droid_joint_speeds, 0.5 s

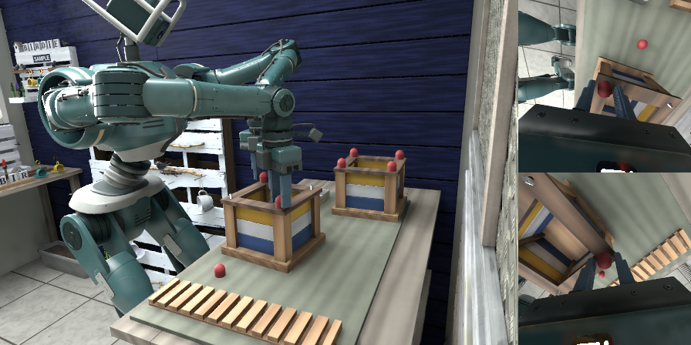R joints 97 24 -101 90 -84 82 -170, 482 -74 173, 0 0 -100, 82 -57 0, 35. L joints 111 29 -114 120 100 -70 173, 360 86 172, 0 1 -100, 100 -4 0, 34. Torso joints 292. Base. Camera 820 -773 451, -47 84 -27, 88 47 -6

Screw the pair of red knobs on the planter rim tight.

[0.00, 0.00, 0.00, 0.00, 0.00, 0.00, -0.01, 0.86, -0.01, 0.01, 0.00, -0.01, 0.01, 0.00, -0.01, 0.87, 0.000, 0.000, 0.000, 0.000]
